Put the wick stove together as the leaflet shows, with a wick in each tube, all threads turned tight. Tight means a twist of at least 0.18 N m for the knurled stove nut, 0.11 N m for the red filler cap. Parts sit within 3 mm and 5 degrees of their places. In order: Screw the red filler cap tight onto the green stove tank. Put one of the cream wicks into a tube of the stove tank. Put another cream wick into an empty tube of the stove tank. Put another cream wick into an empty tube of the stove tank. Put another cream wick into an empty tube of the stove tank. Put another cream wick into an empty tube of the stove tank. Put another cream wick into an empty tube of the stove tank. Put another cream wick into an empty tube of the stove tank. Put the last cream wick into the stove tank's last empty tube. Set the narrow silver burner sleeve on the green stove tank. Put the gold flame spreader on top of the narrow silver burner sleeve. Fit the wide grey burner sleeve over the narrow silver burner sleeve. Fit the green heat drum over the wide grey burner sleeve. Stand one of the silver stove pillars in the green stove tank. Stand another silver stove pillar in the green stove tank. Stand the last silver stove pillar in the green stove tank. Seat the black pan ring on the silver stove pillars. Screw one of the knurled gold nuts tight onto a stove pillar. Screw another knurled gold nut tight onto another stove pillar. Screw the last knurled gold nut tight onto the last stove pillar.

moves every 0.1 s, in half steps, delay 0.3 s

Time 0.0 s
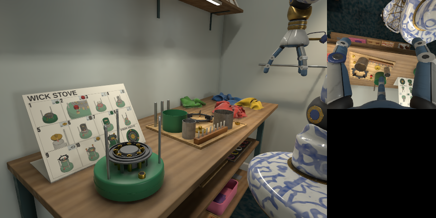C515 R624516445500600499414500449142t500418647i571541647m429541647e619457365

hold
R500494500
R500480500e500482500
R500464500e500464500
R500454500e500456500
R500452500e500458500
R500454500e500458500
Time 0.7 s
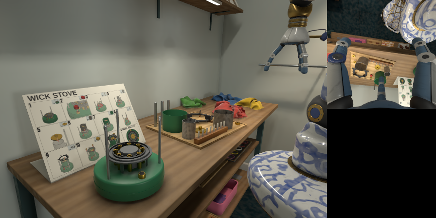C515 R624512445500600499414500449142t500418647i571541647m429541647e619453365

R500458500e500458500
R500468500e500458500
R500484500e500472500
hold
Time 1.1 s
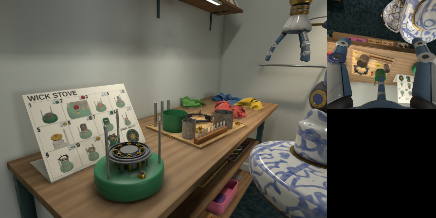C515 R624502445500600499414500449142t500418647i571541647m429541647e619444365

hold
hold
hold
hold
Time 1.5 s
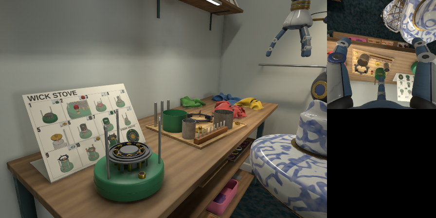C515 R624500445500600499414500449142t500418647i571541647m429541647e619440365

B504499506
B512498518
B522498532
B530497544
B536497554
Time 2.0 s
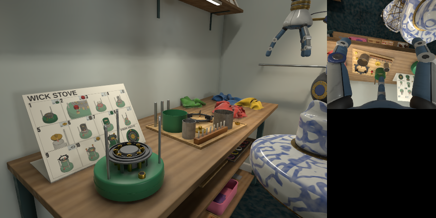C515 R623500446500600499415500448142t500418647i571541647m429541647e618440367

B540497560
R498500501 B542497561
B540496558
B536496553
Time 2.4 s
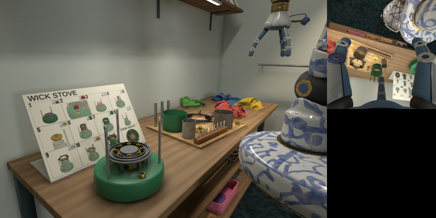C515 R605500458500600499423500437142t500418647i571541647m429541647e611440379

B529497543
B520498529
B511499515
hold
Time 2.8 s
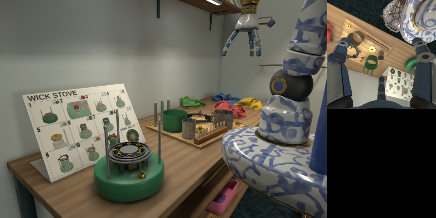C515 R582500469501600499434500425142t500418647i571541647m429541647e602440391

hold
hold
hold
R495500509t500504500i497498500m503498500
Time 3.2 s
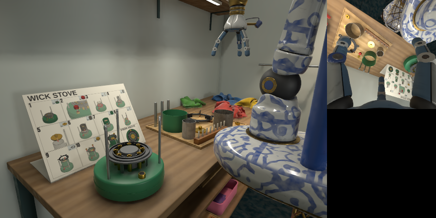C515 R576500470501600499437500422142t500418647i571541647m429541647e600440393

R487502516t500509500i492495500m508495500
R480514526t500512500i490494500m510494500
R477524534498498501500t500510500i491495500m509495500
R473534540499498503500t500507500i491495500m509495500
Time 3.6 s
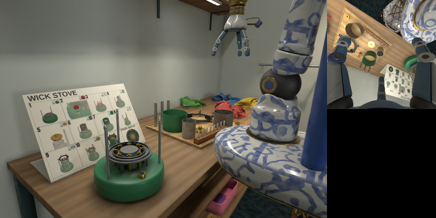C515 R576500471501600499437500422142t500420647i569540647m431540647e599440395

R469544544t500506500i491495500m509495500
R467550544501498502500t500505500i491495500m509495500
R467554546499498503500t500506500i491495500m509495500
R468556548t500507500i491495500m509495500
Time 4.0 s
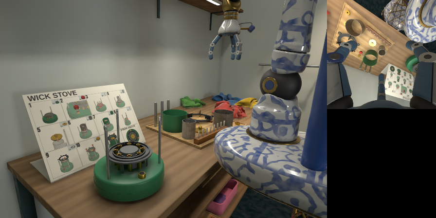C515 R570506479500600498438498422117t500433647i557533647m443533647e594439404

R468556548501498502500t500508500i490495500m510495500
R466556547501498502500t500508500i490494500m510494500
R467558546t500508500i490494500m510494500
R467558546499498503500t500508500i490494500m510494500
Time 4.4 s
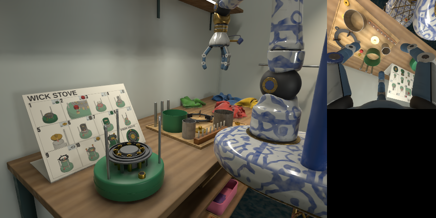C515 R563518489499600497439497421095t500441647i546527647m454527647e586440416

R467558546t500508500i489494500m511494500
R468556548t500510500i489494500m511494500
R466558547502498504500t500512500i495497500m505497500
R466558547t500512500i495497500m505497500
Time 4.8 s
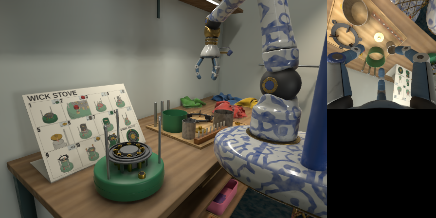C515 R556531499498600495441495420071t500451647i535520647m465520647e579444430

R467556546501498502500t500513499i497498499m503498499
R467558546499498503500t500504499i493496498m507496498
R467558546t500513496i481489492m519489492
R469560546t500503500i499500500m501500500
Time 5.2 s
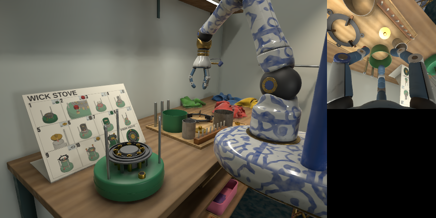C515 R549543510497600495442494419049t500464647i527516647m473516647e572451442

R469560544501500502500t500510498i491495497m509495497
R470560543500498504500t500498502i509505504m491505504
R470562543
R471566540
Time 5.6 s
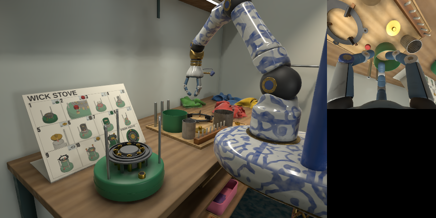C515 R542556519497600493443493418027t500474645i517510644m483510644e566461455

R474568537501498502500i504502501m496502501
R479566533499498503500t500499500
R483562527
R487558521
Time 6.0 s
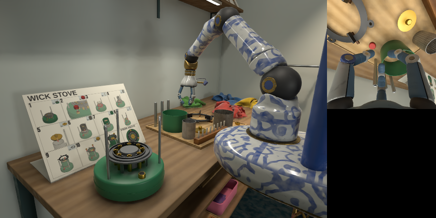C515 R535570528496600492444491418038t500473647i523513647m477513647e561474465

R489550515501500502500
R494540511
R498530505501498502500
R498514501
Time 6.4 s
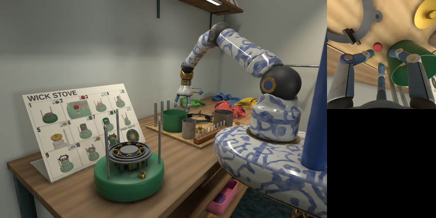C515 R532584533495599491445490417040t500472647i524514647m476514647e559485472

hold
R500500500
hold
hold
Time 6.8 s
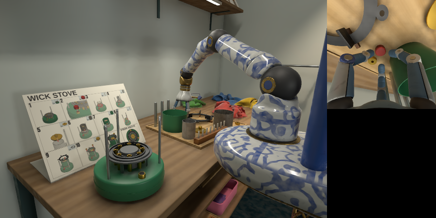C515 R531589535494599491445489417040t500472647i524514647m476514647e559487473

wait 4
R497498499
hold
R500500500
hold
R500502500t500503500i497498500m503498500
R502514499t500505500i495497500m505497500
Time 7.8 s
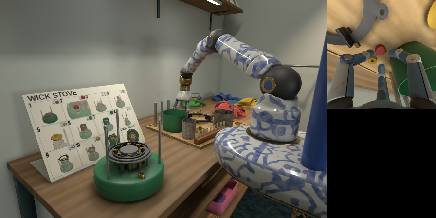C515 R531589535494599491445489417040t500472647i524514647m476514647e559487473

R504528500
R506532500t500505500i495497500m505497500
R506526500501502502500t500505500i495497500m505497500
R504514498t500505500i495497500m505497500
Rt500501500i498499499m502499499
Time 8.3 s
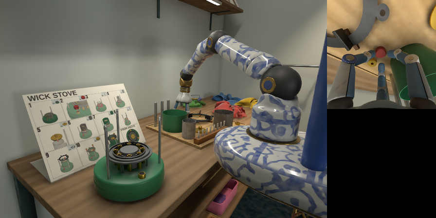C515 R531593535494599491445489417030t500477646i520511647m480511647e559490474

Rt500503498i494497496m508495496
R500500500t500506497i490495495m511494494
R500490500
R500472500
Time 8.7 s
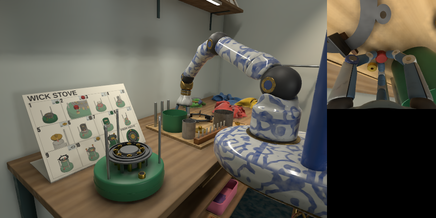C515 R532595534493599492445489417026t500479647i518510647m481511647e559490475

R501444497500508500500t500504498i494497497m507496497e496466480
R500420494500518500500
R495406483499524498500i493497497
R493402473499528498500t500505498i492497497m508496496
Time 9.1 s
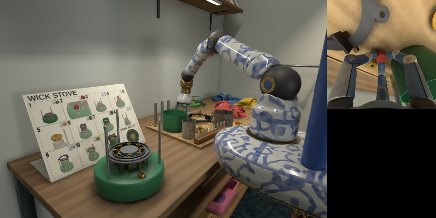C515 R532589534493599492443489419025t500479646i518510646m482510647e559486472

R490404456498528501500t500506498m509495496
R486412441498526501500i491496497m510495496
R482424427497526499500
R478438416497528499500
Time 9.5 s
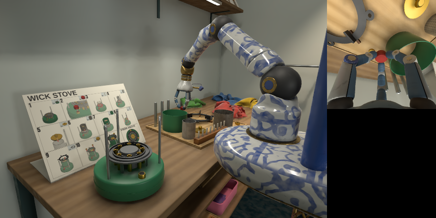C515 R530569528492599494428490432025t500479646i518510646m482510647e560472463

R475454406497528499500
R476466402497528499500
R474476398497528499500
R473482396497526499500
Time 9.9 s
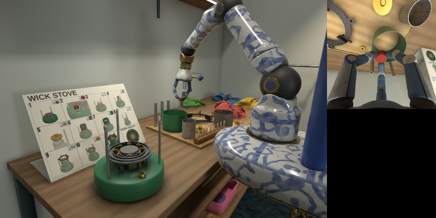C515 R526555511490599496415489448025t500479646i517510647m482510647e561457447

R473484396497526499500
R473484396497528499500
R473486396497528499500
R473486396497526499500
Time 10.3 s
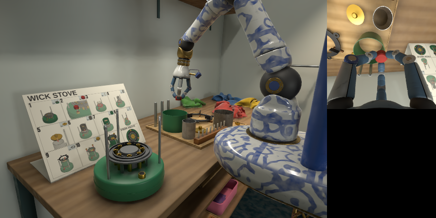C515 R520551489490599498406489467025t500479646i517510647m482510647e565448431

R473484396497526499500
R473484396498528501500
R475486395498528501500
R475486395497528499500
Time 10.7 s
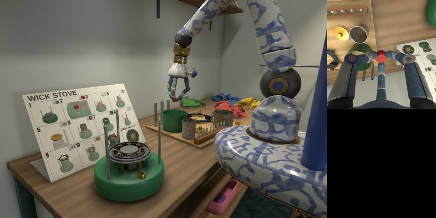C515 R514547466490599500401490487025t500479646i517510647m482510647e571443418

R474484398497526499500
R473484396497526499500
R473484396498528501500
R474486398498528501500
